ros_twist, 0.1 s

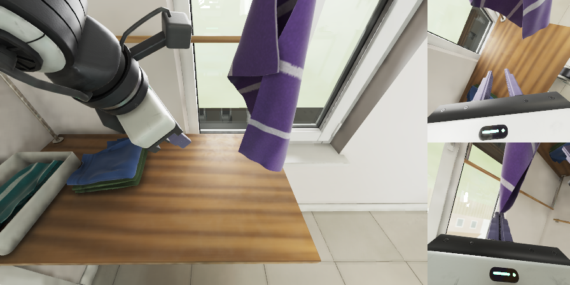R 451 -112 577, 87 41 -28, -46 88 -14, 2. L 420 75 253, 54 -17 -83, -73 -59 -35, 35. Base. Head 0 42. Camera 154 0 469, 74 0 -67, 0 -100 0

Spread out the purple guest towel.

right_twist: {linear: {x: 0.091, y: 0.024, z: -0.036}, angular: {x: 0.04, y: 0.02, z: -0.34}}
right_gripper: {position: 0.000}
left_twist: {linear: {x: 0.018, y: -0.006, z: 0.056}, angular: {x: -0.43, y: -0.27, z: 0.20}}
left_gripper: {position: 0.033}
cmd_vel: {linear: {x: 0.000, y: 0.000}, angular: {z: 0.00}}
head: {pan: 0.00, tilt: 0.00}
